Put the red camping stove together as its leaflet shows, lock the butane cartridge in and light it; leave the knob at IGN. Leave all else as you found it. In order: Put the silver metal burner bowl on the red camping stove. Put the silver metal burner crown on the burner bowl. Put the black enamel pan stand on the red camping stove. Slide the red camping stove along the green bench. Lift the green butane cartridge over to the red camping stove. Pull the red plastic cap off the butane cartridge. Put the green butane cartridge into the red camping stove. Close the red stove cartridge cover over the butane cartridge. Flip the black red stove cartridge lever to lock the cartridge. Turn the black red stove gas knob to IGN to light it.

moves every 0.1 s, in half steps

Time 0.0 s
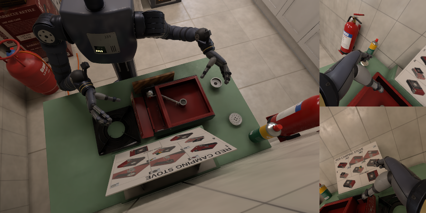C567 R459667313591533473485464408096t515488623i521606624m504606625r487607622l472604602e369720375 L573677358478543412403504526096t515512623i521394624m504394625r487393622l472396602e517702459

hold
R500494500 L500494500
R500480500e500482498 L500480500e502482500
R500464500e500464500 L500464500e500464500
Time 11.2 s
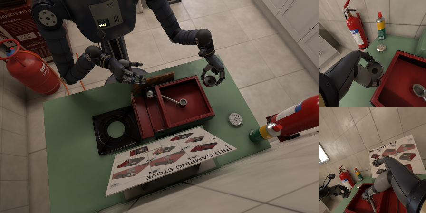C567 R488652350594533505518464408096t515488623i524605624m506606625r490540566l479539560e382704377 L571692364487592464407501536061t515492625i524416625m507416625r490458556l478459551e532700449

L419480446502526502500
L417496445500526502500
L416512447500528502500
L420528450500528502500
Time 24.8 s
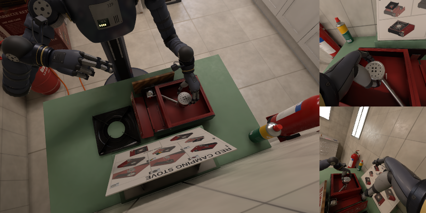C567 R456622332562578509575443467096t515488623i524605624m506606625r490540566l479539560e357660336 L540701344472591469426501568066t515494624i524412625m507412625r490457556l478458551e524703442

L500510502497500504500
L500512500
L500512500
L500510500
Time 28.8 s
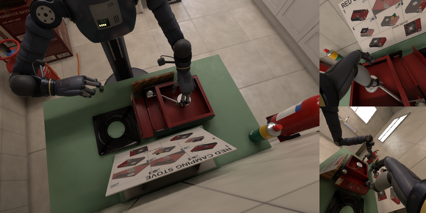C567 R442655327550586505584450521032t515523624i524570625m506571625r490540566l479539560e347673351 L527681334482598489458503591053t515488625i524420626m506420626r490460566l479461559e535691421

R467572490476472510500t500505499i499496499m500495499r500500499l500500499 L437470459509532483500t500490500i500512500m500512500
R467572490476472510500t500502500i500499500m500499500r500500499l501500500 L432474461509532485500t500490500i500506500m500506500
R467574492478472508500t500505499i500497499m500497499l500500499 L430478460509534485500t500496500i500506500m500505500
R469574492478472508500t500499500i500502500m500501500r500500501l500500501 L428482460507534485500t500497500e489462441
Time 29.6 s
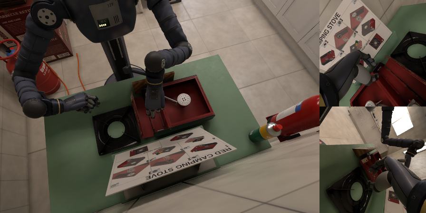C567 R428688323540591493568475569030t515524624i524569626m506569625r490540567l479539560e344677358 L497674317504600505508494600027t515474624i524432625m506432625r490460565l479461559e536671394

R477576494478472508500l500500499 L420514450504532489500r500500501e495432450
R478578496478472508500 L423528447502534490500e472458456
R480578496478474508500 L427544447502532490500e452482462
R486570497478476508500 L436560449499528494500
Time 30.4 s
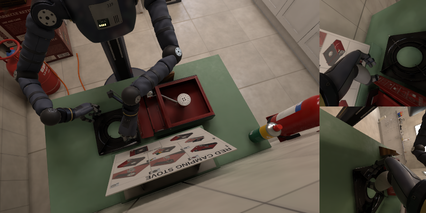C567 R422713321536591482545500589030t515524624i524569626m506569625r490540567l478539559e344680362 L474699297518598501544491590030t515476625i524431625m506430626r490460566l479461560e522664382

L492574488487506504500
L497562493489502502500
L499548496491500502500
L498532500493500503500
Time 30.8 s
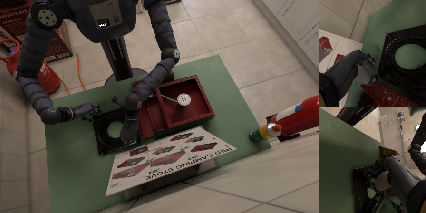C567 R422713321536591482545500589030t515524624i524569626m506569625r490540567l478539559e344680362 L473711296516599494545498589030t515476625i524431625m506430626r490460566l479461560e520671386

L500522502496498501500
hold
L500502500
hold
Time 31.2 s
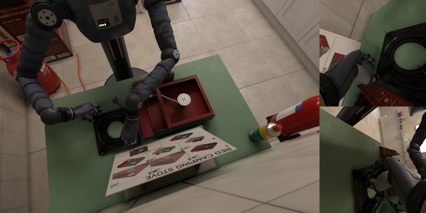C567 R422713321536591482545500589030t515524624i524569626m506569625r490540567l478539559e344680362 L473713296516598493545500590030t515476625i524431625m506430626r490460566l479461560e520673387

L500500500
R500502500t500503501i500496500m500497501 Lt500496500i500504500m500504500
R500506500t500502500i500497499m500499500r500500499 L500506500t500494499i500502500m500503499r500500499l500500499
R502512500t501509499i500495499m500496499r500500497l501500499 L500514500498502500500t500497500i500503500m500503500r500499500
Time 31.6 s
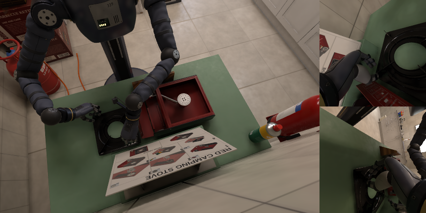C567 R422714321536591482545500589025t515527624i524566625m506567625r490540566l478539559e344680362 L473714295516598492545500589023t515472624i524433625m506434625r490460566l478461560e520673387

R502522498500498500500t500503500i500498500m500498500r500500499l501500500 L500524500t500495499i500502499m500502499
R502530498t500507498i500496499m500496499r500500499l500500499 L502530500t501491498i499505499m500505499r500500498l501500498
R502532500t499500500i499500500m500499500r500500501l500500501 L500532498500500502500t500501500i500501500m500501500r500501500l501500500
R500530500t499497500i500502500m500501500r500500501 L500530500i500499501m500499501r500500501l500500501
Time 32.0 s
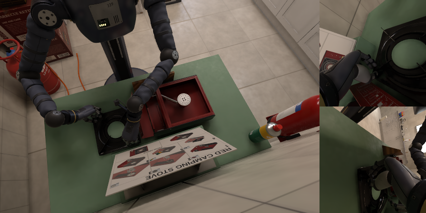C567 R423720321536591482545500589016t515533623i523563624m506564624r490540565l479539559e346681363 L473719295516598492545500589015t516466623i523437625m506437624r490460565l479461558e519675388

R500522500t500496501 L500522500r500500501
R500514502 L500512500
R500506502 L500506500
hold
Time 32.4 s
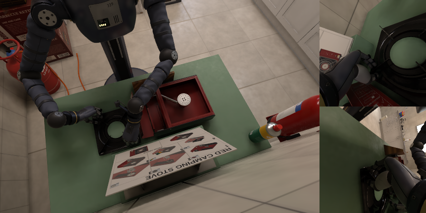C567 R423723321536591482545500589022t515529624i524565625m506565625r490540566l479539560e346682363 L473723295515598492545501589022t515472624i523435626m506435625r490460566l478461560e518676389

hold
Rt500504500i500498500m500497500 Lt500496500i500505500m500505500
Rt500505500i500497500m500496500 Lt500495500i500506500
Rm500496500 Li500506500m500506500
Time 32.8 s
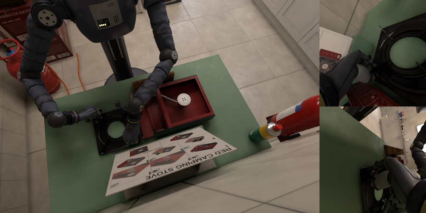C567 R423723321536591482545500589016t515532624i523563625m506562625r490540566l479539560e346682363 L473723295515598492545501589014t515468624i524439626m506439626r490460566l478461560e518676389

Rt500504500i500497500m500496500 Lt500496500i500506500m500506500
Rt500503500i500497500m500496500 Lt500496500i500506500m500506500
Rt500503500i500497500m500496500 Lt500496500i500507499m500506499
Rt500503500i500497500m500496500 Lt500496500i500506499m500506499
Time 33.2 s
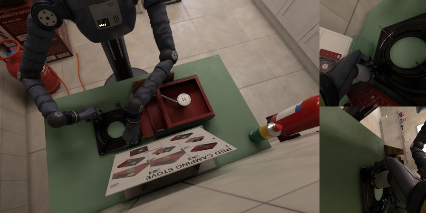C567 R423723321536591482545500589008t515536624i523560625m506558625r490540566l479539560e346682363 L473723295515598492545501589002t515464624i524447625m506446625r490460566l478461560e518676389

Rt500503500i500497500m500496500 Lt500496500m500504500
Rt500503500i500497500m500496500 Lt500498499i500501499m500501499
Rt499503500i500496500m500496500 Lt501491497i499504499m500503498r500500498l501500498
Rt499500500i500496500m500498500 Lt501485494i498506497m499506496r500500497
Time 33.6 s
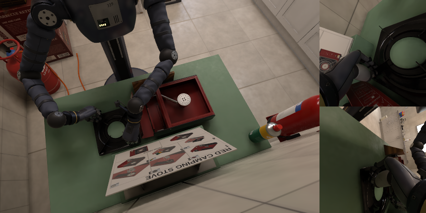C567 R423723321536591482545500589002t515538624i523557625m506554626r490540566l479539560e346682363 L473723295515598492545501589000t515463624i524448625m506448625r490460566l479461559e518676389

Rt500499500i500496500m500501500 Lt501484494i498508497r500500497l501500497
Ri500496501 Lt501484494i498508497m499508496r500500497
Rt500501499i500498500m500499499 Lr500500497l501500498
Rt500508497i499499498m500495498r500500499l500500499 Lr500500497l501500498
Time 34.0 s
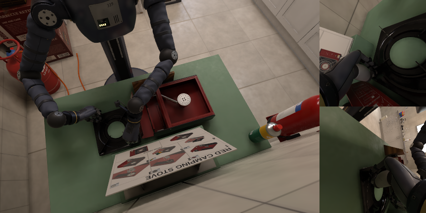C567 R423723321536591482545500589001t515537624i524553626m506554625r490540566l479539560e346682363 L473723295515598491545501589000t515462624i524449625m506449625r490460561l479461556e518676389

Rt501514495i499496497m500493497r500500497l500500497 Lt502484494m500507497r500500497l500500498
Rt502515495i499495497m500493497l501500497
Rt501511497i499496498m499495498r500500497 Lr500499497l500500498
Rt501510497r500500497l501501498
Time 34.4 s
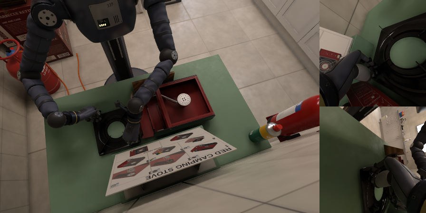C567 R423723321536591482545500589000t515539624i523553625m506553625r490540562l479539556e346682363 L473723295515598492545501589000t515462624i524449625m507449625r490460558l479461553e518676389

Rl501500498
Rm500494497r500500497l500500498 Lr499499499l500499499
Rr500500497l500500498
R498498500 L498498502
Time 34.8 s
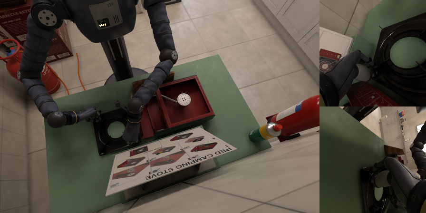C567 R423723321536591482545500589000t515539624i523553624m506553625r490540559l479540554e346682363 L473723295515598492545501589000t515462624i524449625m507449625r490459557l478460552e518676389

R496494501r500501498l500501498 L496494501m499507496r500499499l500499499
R492486500 L491486502
R489476502 L489474502
R489460502r499501499l500501499 L489456502
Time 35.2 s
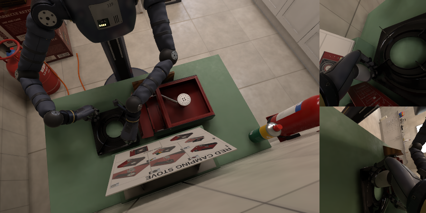C567 R421720321536591482545500589000t515539624i523553624m507553625r491541558l479540552e344681363 L471720295515598492545501589000t515462624i524449625m507449625r490458556l478459551e518676388

R493444505502500498500 L491440502500502498500e509474483
R495428507t501512496m499493497l500501499 L495426505503502496500
R500420512503502496500t502514495i499495498m499492496r500501499 L498416510
R509418516t502515494i499494498m499491495 L509414516503500496500
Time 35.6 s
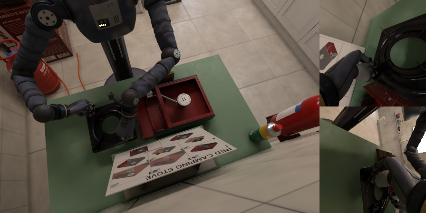C567 R420704323538591483546498589000t515540624i523553624m506553625r490542556l478542551e341677362 L470703297517598492546499589000t516462624i524449625m507449625r490458556l478459551e520670385

R522424525503500496500r500502499 L520420522
R541436530503500496500 L539432528503502496500
R559448534 L557446533
R573464534502502498500 L573462534502500498500
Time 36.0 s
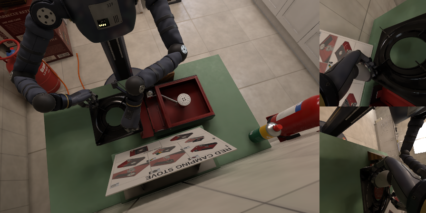C567 R430691329539591484546496589000t515540624i523553625m506553625r490543556l478542551e344676357 L480689303519598493547497588000t516462624i524449625m507449625r490458556l478459551e529665386

R583476534e558528474 L583474534502500498500
R587484533501500496500 L588484531
R590488531 L588488529502500498500
R590492529 L590492527
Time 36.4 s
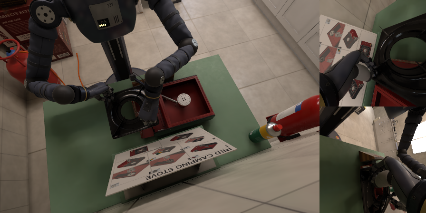C567 R449688336540590485546495589000t515540624i523553625m506553625r490543556l478542551e359681351 L499686310520598494547495588000t515462624i524449625m507449625r490458556l478459551e541665394

R590494527 L590494527
R590496527 L590496527e554490549
R590498527 L591498526
R590498527500502500500 L591500526
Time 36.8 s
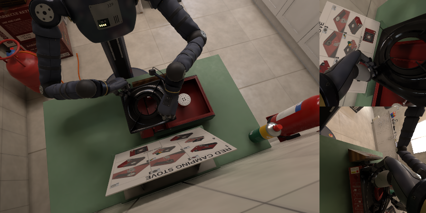C567 R469687342540590485546495589000t515540624i523553625m506553625r490543556l478542551e376684347 L519685316520598495547495588000t516462624i524449625m507449625r490458556l478459551e553663405

R591500526 L590502527500502502500
R590500527498500500500t501515494i499495498m499491495 L590504527
R590502527498500502500e586502500 L592504528500500502500t502484494i497509496r500499499l500499500
R590504527498500502500 L590506527500498502500
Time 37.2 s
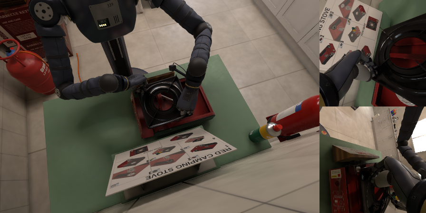C567 R489688348539591484546496589000t515540624i523553625m506553625r490543556l478542551e394685345 L539686322518598494547496588000t515462624i523449625m506449625r490457556l478458551e561662417

R590506527498500502500e573484494 L590510529498498502500
R586510529498500502500e563474488 L588516529497500504500
R583516526498500502500e564480498 L584522528
R571520524498500502500 L570524526498500502500
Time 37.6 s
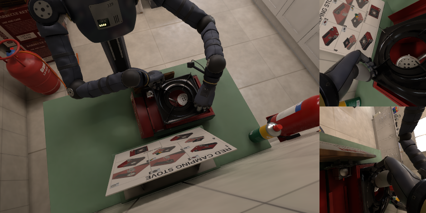C567 R508691354536591483546499589000t515540624i523553625m506553625r490543556l478542551e410681344 L557691328517598493547499588000t515462624i523449625m506449625r490457555l478458551e565661427

R555522519498500502500 L557524521498498502500
R536520513 L536522515
R519514508 L519516508500500502500
R506508503 L507508503
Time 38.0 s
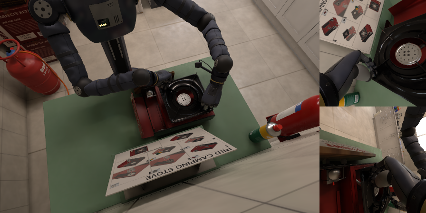C567 R515695357536592482546500589000t515540624i523553625m506553625r490543556l478542551e417680346 L565695331515599492547500588000t515462624i523449625m506449625r490457555l478458551e566662432

R500502500i499496499m499490495
hold
hold
R500500502498500500500 L498500500
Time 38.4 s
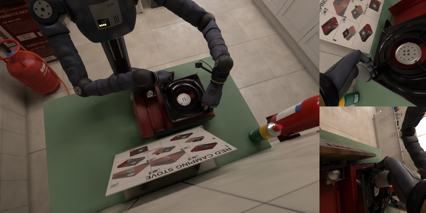C567 R515695357536591482546500589000t515540624i523553625m505553625r490543556l478542551e417680347 L565695331515599492547500588000t515462624i523449625m506449625r490457555l478458551e566662432

L498502500498500500500
R498504502498502502500 L496504499498500502500
R498506502497502504500 L498506500498502502500
R500508502495502503500 L498508500495502503500
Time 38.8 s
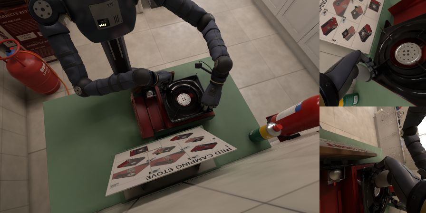C567 R515697357534592480546502589000t515540624i523553625m505553625r490543556l478542551e417680347 L564697331514599490547502588000t515462624i523449625m506449625r490457555l478458551e566663433

R500508502 L498510500
R500508502498502502500 L498510502498502502500
R500508502 L498508502498502502500
R500508502 L498508500
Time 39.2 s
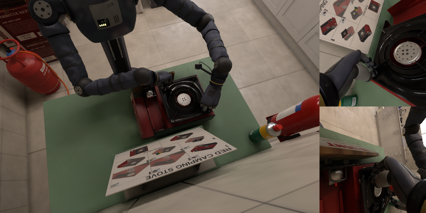C567 R515698357533592478547504588000t515540624i523553625m505553625r490543556l478542551e417681347 L564699330512598488548505587000t515462624i523449625m506449625r490457555l478458551e566664434

R500508500 L498508500
R498510500 L498508502
R498510500 L500510502i498508497
R500508500 L500510500
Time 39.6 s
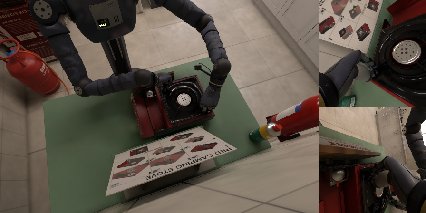C567 R515701357533592478547504588000t515540624i523553625m505553625r490543556l478542551e417682348 L564701330512598488548505587000t515462624i523449625m506449625r490457555l478458551e565665434

R500508500 L500508500
R500508500 L498506500
R498506500 L498504502
L498504502
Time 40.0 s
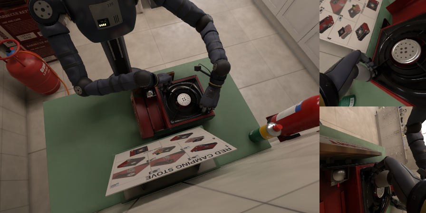C567 R515702357533592478547504588000t515540624i523553625m505553625r490543556l478542551e416682348 L564702330512598487548505587000t515462624i523449625m506449625r490457555l478458551e565665434

hold
R500502500
hold
hold
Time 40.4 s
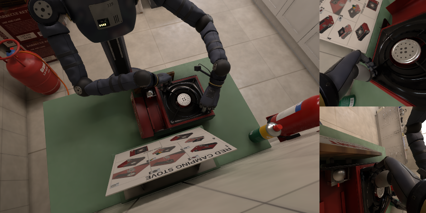C567 R515702357533592478547504588000t515540624i523553625m505552625r490543556l478542551e416682348 L564702330512598487548505587000t515462624i523449625m506449625r490457555l478458551e565665434

L500500500
Rt501515495i500497499m500489494
hold
hold
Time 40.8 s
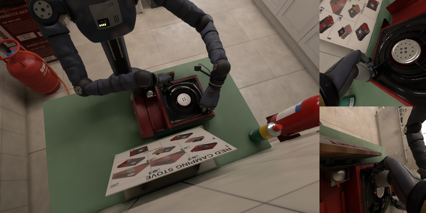C567 R515702357533592478547504588000t515539624i523553625m504552625r490543556l478542551e416682348 L564702330512598487548505587000t515462624i523449625m506449625r490457555l478458551e565665434

L500500500
hold
hold
hold
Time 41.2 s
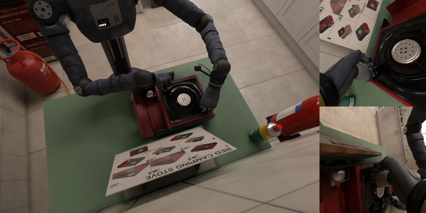C567 R515702357533592478547504588000t515539624i524553625m504552625r490543556l478542551e416682348 L564702330512598487548505587000t515462624i523449625m506449625r490457555l478458551e565665434

R500504500t500511496i499498499m501492496 Lt502489497i499506498m499505498
Rt500503499i500499500m500498499 Lt501497499i500502499m500501499
Rt500499500i500501500m500501500 Lt500501500i500499500m500499500
Rt500498500i500503500m499502500 Lt500502500i500498500m500498500
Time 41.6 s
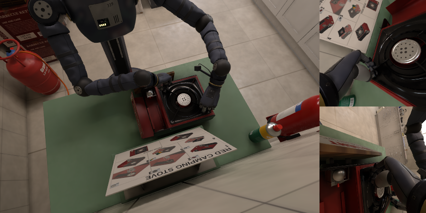C567 R515702357533592478547504588001t514538624i523553625m505553625r490543556l478542551e416682348 L564702330512598487548505587001t515463624i523447626m506447625r490457555l478458551e565665434

Rt500497500i500504500m499503500 Lt500503500i500497500m500497500
Rt500496500i500506501m499505500 Lt500504500i500495500m500495500r500500501
Rt501494500i501510501m501508500r500500503l500499501 Lt500506500i500491500m500492500r500501502l500500503
Ri501512501r500498506l501498505 Lt500503500i500493500r500502506l501502505
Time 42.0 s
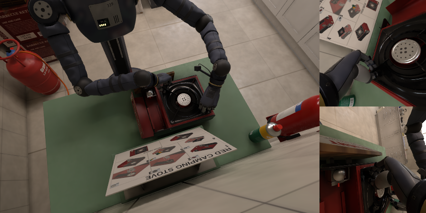C567 R515702357533592478547504588011t515532624i523557624m504560625r490543557l478541552e416682348 L564702331512598488548505587013t515468624i523440625m506440625r490458557l478458553e565665434

Ri501512501m502504500r500498504l500498504 Lr500501504l501503506
Ri501510502r500498505 Lm500498500r500501506l501502504
R500500500t500496500i501512501m501504500r500499505l501499503 Lt500504500i500496500m500495500r500501505
R500496500i501511501l501499503 L500496500l500500502
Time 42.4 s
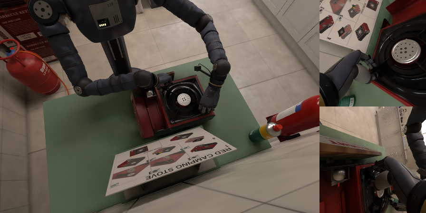C567 R515702357533592478547504588022t515529624i524568625m506564625r490540564l479539557e416682348 L564702331512598488548505587020t515471624i523436625m506436625r490460565l478461558e565665434

R500488500i501509501 L500490500r500500502
R500474500502504502500t500499500l500500502 L502478500500496502500
R500462500504508503500i500496500 L504468503501492506500
R499456496509516504500i500493500 L509464508502488511500
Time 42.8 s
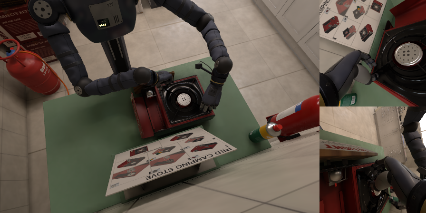C567 R515696357531593478551503586027t515527624i524572625m506566625r490541566l479539559e418680347 L565697331510599488544506589024t515473624i523434625m506434625r490460566l478461559e566664434

R496454491513522505500i499493500 L514466511501484516500
R492454486515526505500 L522472514500480520500
R489456482517530505500 L527478519502476523500t500505500i501494500m500495500
R486460477519532506500e494486487 L530484524503476525500t500514500i501486500m500487500
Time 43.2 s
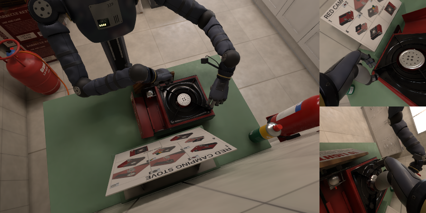C567 R512686354523596485568495573024t515527624i523566626m506566625r490541566l479539559e418678345 L569691335496599489528511595030t515475624i524431626m506431625r490460566l478461559e567662437

R484462475519532508500e484476475 L534488527503476525500t500521500i500479500m500479500
R483464472519532508500e485476473 L535494529501474525500t500525500i500476500m500475500
R483464472519532506500e481474472 L537500531501474525500t500524500i500480500m500477500
R481464470519530506500e477472471 L538508534503476525500i500488500
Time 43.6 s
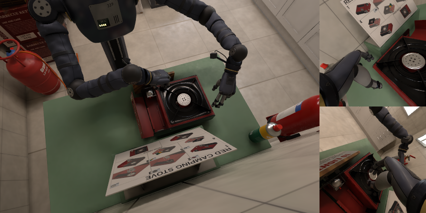C567 R509678348516599494584490554024t515527624i523566626m506566625r490541566l479539559e415673340 L576690341479597488507513599089t515506625i524402626m506401625r490460566l478461559e569661444

R479466470519530506500e480478478 L536514537503476527500i500493499
R480468468521530506500e479482482 L531524541503476527500
R478468465521530506500e474472475 L527530542503476525500
R478468465521530508500e474474477 L518542542503476525500
